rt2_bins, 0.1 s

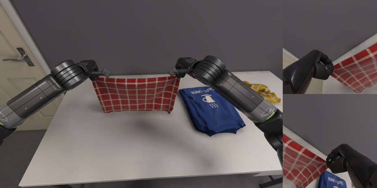R 565 -206 1114, 38 1 -93, 93 3 38, 0, tips 16 43 122, 21 57 125, 4 54 124, -13 51 122, -28 53 109. L 564 182 1114, 38 2 -93, -93 -3 -38, 0, tips 16 -44 122, 21 -59 125, 4 -58 125, -13 -54 122, -27 -55 110. Base. Head -3 45. Camera 74 -5 1485, 71 -4 -71, -5 -100 0

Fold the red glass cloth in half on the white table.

0 121 128 123 128 128 127 254 128 128 128 128 128 128 128 128 128 128 128 128 128 128 128 121 128 123 128 128 127 255 128 128 128 128 128 128 128 128 128 128 128 128 128 128 128 128 128 128 128 128
